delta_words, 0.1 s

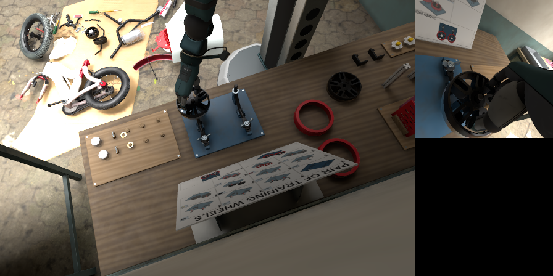R -108 725 399, 1 100 -2, -53 -2 -85, 33, tips 15 14 124, 15 79 125, 6 43 74. Base. Camera 825, -7 94 34, 100 7 0

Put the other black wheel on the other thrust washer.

R right 8 up 29 away 1 tipaway 0 open 4t500497500i500503500m500500500 B500500500
